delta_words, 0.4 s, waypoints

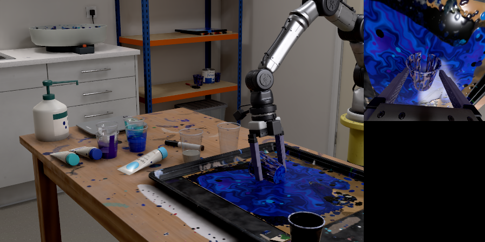R 223 455 1156, 13 98 -16, 78 0 62, 80. Camera 1284, 0 26 96, 100 2 0

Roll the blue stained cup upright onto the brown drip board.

R left 1 up 1 away 1 tipnear 10 ccw 1 tipright 8
